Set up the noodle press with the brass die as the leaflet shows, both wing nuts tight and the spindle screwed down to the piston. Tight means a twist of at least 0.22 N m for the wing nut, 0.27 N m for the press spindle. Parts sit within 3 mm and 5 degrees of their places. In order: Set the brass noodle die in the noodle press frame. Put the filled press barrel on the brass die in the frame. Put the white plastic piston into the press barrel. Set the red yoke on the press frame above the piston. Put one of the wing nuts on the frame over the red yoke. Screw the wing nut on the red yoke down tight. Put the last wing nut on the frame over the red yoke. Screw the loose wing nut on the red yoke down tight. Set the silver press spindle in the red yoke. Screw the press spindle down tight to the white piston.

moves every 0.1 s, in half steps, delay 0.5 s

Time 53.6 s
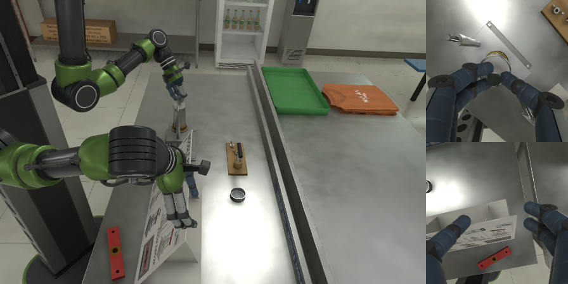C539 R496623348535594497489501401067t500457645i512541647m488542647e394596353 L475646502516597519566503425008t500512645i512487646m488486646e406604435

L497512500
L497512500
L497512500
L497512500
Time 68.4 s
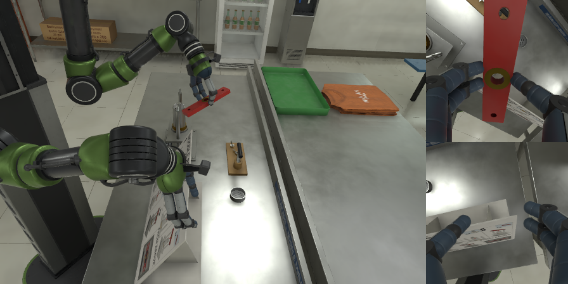C539 R496623348535594497489501401067t500457645i512541647m488542647e394596353 L501618459521598499562486423031t500525644i512477646m488477646e406606448

L442528589494452508500
L437530585494452511500
L433534580493452512500
L429538576493452515500
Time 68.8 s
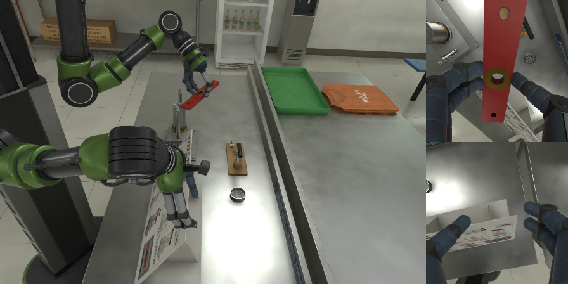C539 R496623348535594497489501401067t500457645i512541647m488542647e394596353 L495621476520598501582484445031t500525644i512477646m488477646e403605443

L429540566491456518500
L432542559490460523500
L445540546490466523500
L460532532491476521500
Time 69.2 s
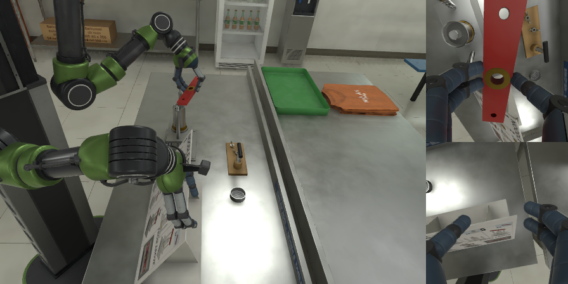C539 R496623348535594497489501401067t500457645i512541647m488542647e394596353 L485626490514599501595487471031t500525644i512477646m488477646e403604437

L474522518493486515500
hold
hold
hold
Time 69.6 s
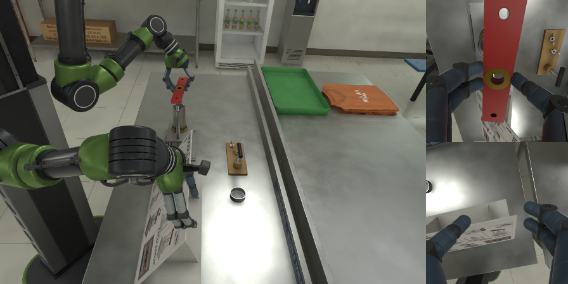C539 R496623348535594497489501401067t500457645i512541647m488542647e394596353 L473634500503600497600497496031t500525644i512477646m488477646e406604436

hold
hold
hold
hold
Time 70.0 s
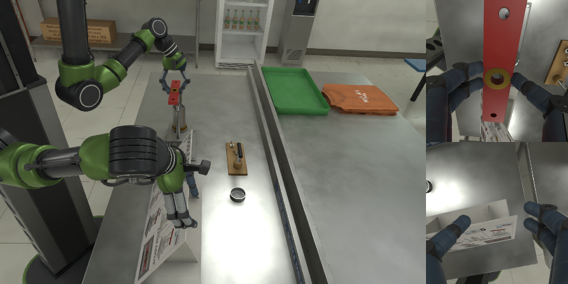C539 R496623349535594497489501401067t500457645i512541647m488542647e394596353 L470637502497600494600503502031t500525644i512477646m488477646e408605437

hold
L497498500
L502500501
L507502501
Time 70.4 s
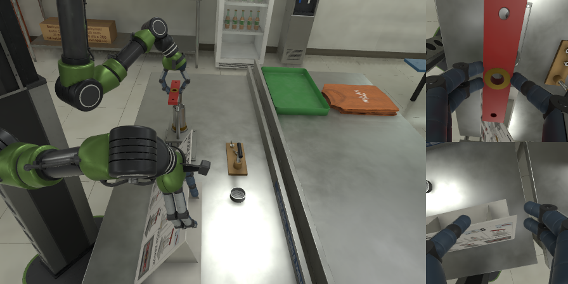C539 R496623348535594497489501401067t500457645i512541647m488542647e394596353 L470637502497600494600503502031t500525644i512477646m488477646e408605437

L510502500
L510502500499500502500
L509502502
L508504499
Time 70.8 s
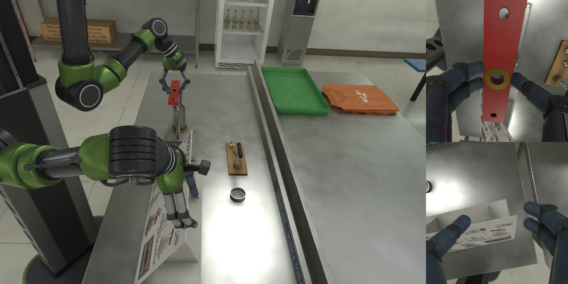C539 R496623348535594497489501401067t500457645i512541647m488542647e394596353 L470637503497600494600503502031t500525644i512477646m488477646e408605437

L508504499
L507504498
L503506500
L500508500
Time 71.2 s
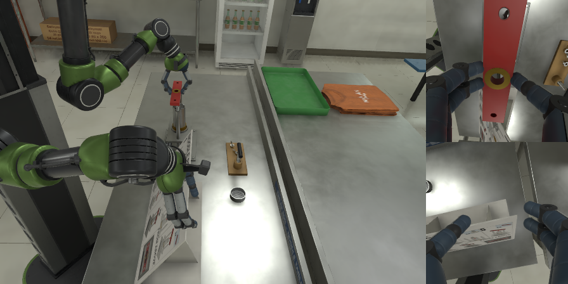C539 R496623348535594497489501401067t500457645i512541647m488542647e394596353 L473638503496600494600504502031t500525644i512477646m488477646e408605439

L497510500t500486496i500513496m500513496
L497512500
L497512500
L497512500
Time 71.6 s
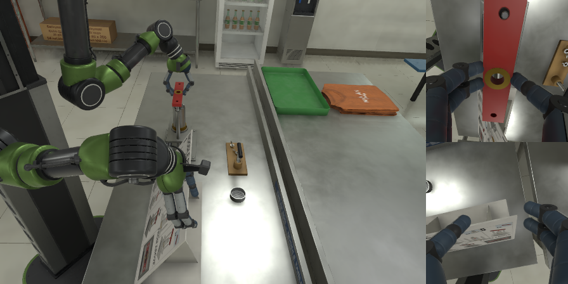C539 R496623348535594497489501401067t500457645i512541647m488542647e394596353 L474639503496600494600504502031t500525644i512477646m488477646e408605440

L497512500
L497512500
L497512500
L497512500
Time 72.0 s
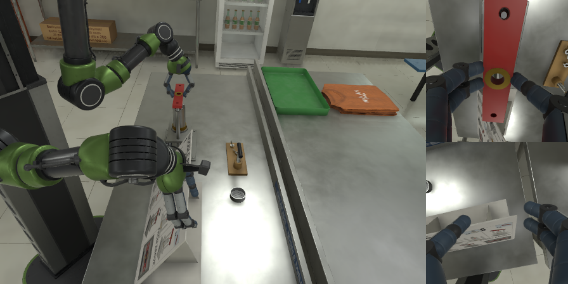C539 R496623348535594497489501401067t500457645i512541647m488542647e394596353 L474641503496600494600504502031t500525644i512477646m488477646e408605439

L497512500
L497512500
L497512500
L497508500
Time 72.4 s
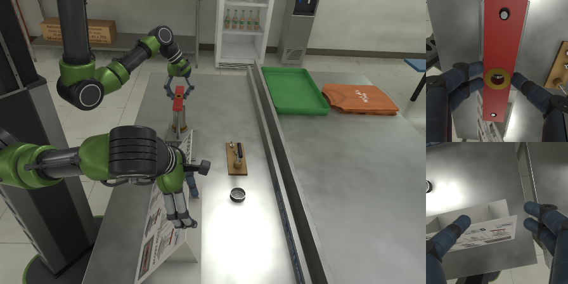C539 R496623348535594497489501401067t500457645i512541647m488542647e394596353 L474644503496600494600504502031t500525644i512477646m488477646e408605439

L497498500
hold
hold
hold
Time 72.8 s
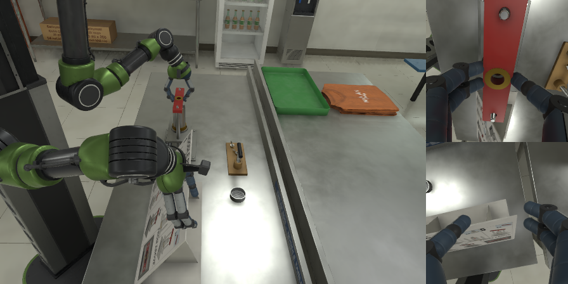C539 R496623348535594497489501401067t500457645i512541647m488542647e394596353 L474646503496600494600504502031t500525644i512477646m488477646e407605438

L497498500
hold
Lt500491498i500508498m500508498
Lt500498500i500501500m500501500
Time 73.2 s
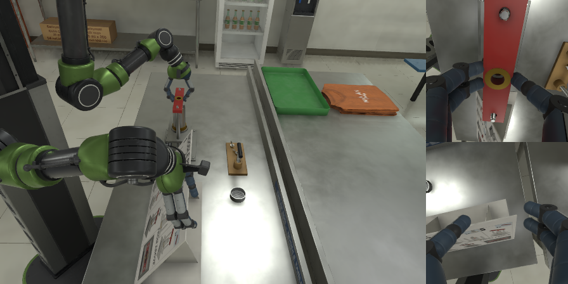C539 R496623348535594497489501401067t500457645i512541647m488542647e394596353 L474646503496600494600504502031t500525644i512477646m488477646e407605438

Lt500501500i500499500m500499500
Lt500502500i500498500m500498500
Lt500503500i500497500m500497500
hold
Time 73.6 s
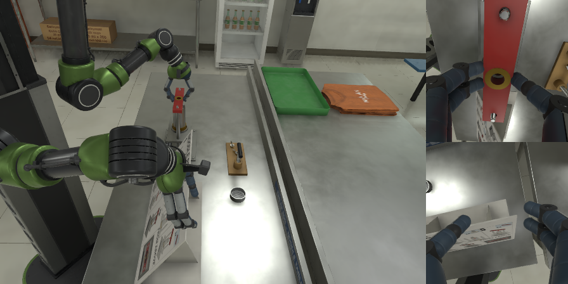C539 R496623348535594497489501401067t500457645i512541647m488542647e394596353 L474646503496600494600504502031t500525645i512477646m488477646e407605438

hold
Li500498500m500497500
Lt500501500i500498500
Li500498500
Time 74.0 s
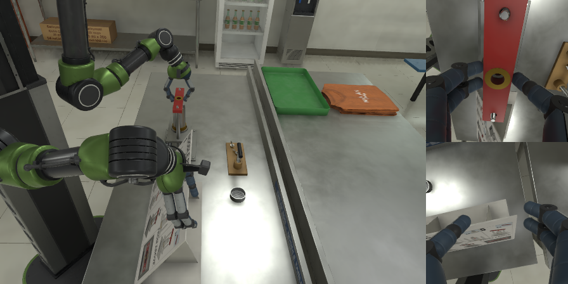C539 R496623348535594497489501401067t500457645i512541647m488542647e394596353 L474646503496600494600504502036t500528645i512475646m488475646e407605438

L497492500i500498500
L497478500
L503466500501500498500t500501500
L514460498505500494500
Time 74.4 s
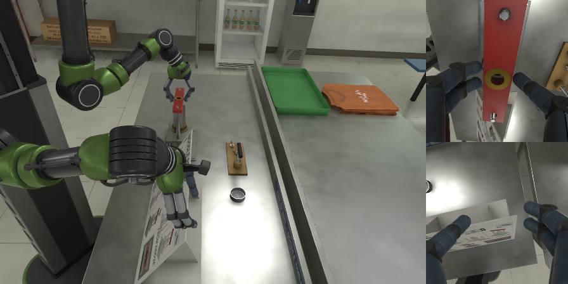C539 R496623348535594497489501401067t500457645i512541647m488542647e394596353 L474646503496600494600504502040t500529645i512472646m488472646e407605438

L532460497510500487500
L559464495513498483500
L583478494514498478500
L596504493516498477500
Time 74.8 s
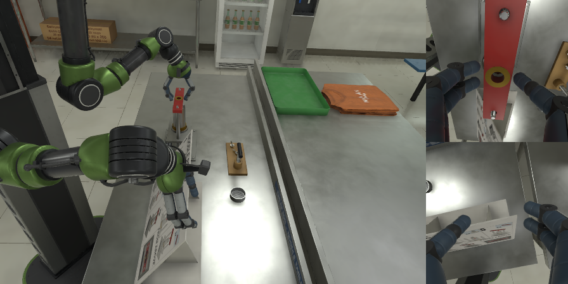C539 R496623348535594497489501401067t500457645i512541647m488542647e394596353 L475643503496600494600504502042t500530645i512471646m488471646e408605439

L599536493513498477500
L596568493510500480500
L590590494507500485500
L583606494506500489500
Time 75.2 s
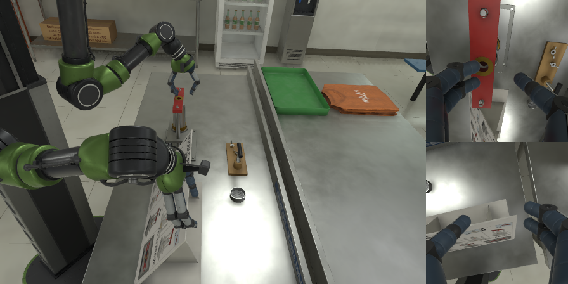C539 R496623348535594497489501401067t500457645i512541647m488542647e394596353 L484637502505600501600495503043t500531645i512471646m488471646e407605440

L579612493
L576616493501498498500
L576616493498498503500
L577614491495496509500
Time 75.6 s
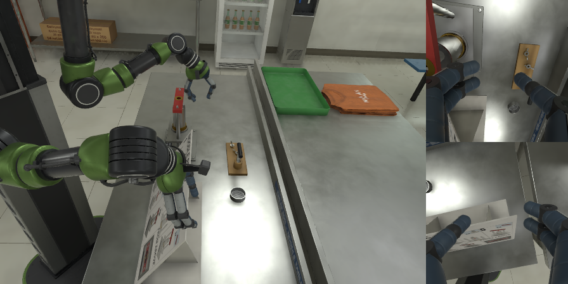C539 R496623348535594497489501401067t500457645i512541647m488542647e394596353 L501646501516599507599484502043t500531645i512471646m488471646e408606444

L580610491493496515500
L581604490490496520500
L577590489490498523500
L560568491491498521500
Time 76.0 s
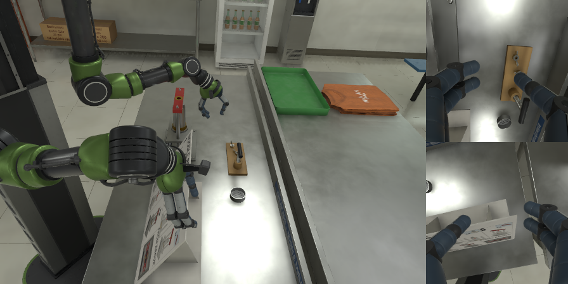C539 R496623348535594497489501401067t500457645i512541647m488542647e394596353 L515666500516598508599483503043t500531645i512471646m488471646e415606451

L540544493493498515500
L519522495495500509500
L505506496498500503500
L498498499
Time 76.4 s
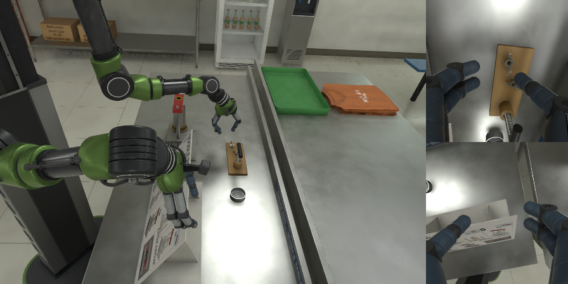C539 R496623349535594497489501401067t500457645i512541647m488542647e394596353 L529685499505600503600494506043t500531645i512471646m488471646e434605460

hold
hold
hold
hold
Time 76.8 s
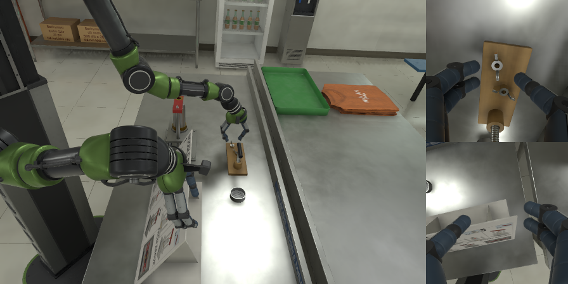C539 R496623348535594497489500401067t500457645i512541647m488542647e394596353 L534691498498600500600502506043t500531645i512471646m488471646e444602464

L497510500t500496500i500504500m500504500
L497522500
L498534499i500504500m500504500
L498540499t500496500i500504500m500504500
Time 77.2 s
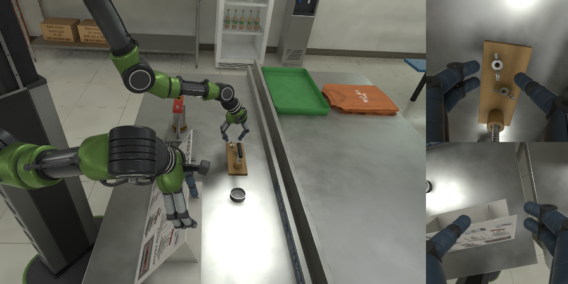C539 R496623348535594497489501401067t500457645i512541647m488542647e394596353 L534690498498600500600502506043t500531645i512471646m488471646e444602464

L498540499i500504500
L498534499t500497500
L496522499
Lt500495499i500503499m500504499
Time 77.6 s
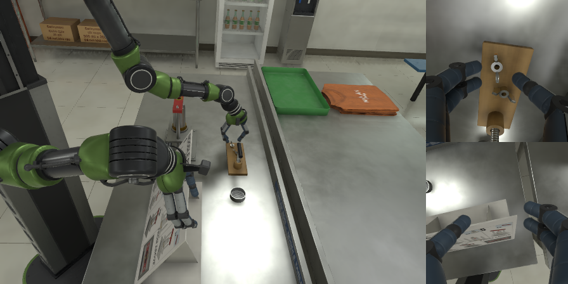C539 R496623348535594497489501401067t500457645i512541647m488542647e394596353 L535694498498600500600502506036t500527645i512474646m488475646e446601465

Lt500499500i500500501m500501500
L496500499t500496499i500503499m500503499
Lt500502501i500499501m500499501
hold
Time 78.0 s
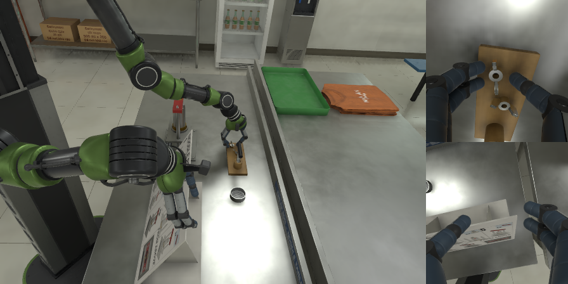C539 R496623348535594497489501401067t500457645i512541647m488542647e394596353 L535700498498600500600502506029t500524645i512478646m488477646e450600467

Lt500498501i500504501m500503501
Lt500497501i500505500m500505500
Li500506500m500505500
Lt500496500i500506500m500505500
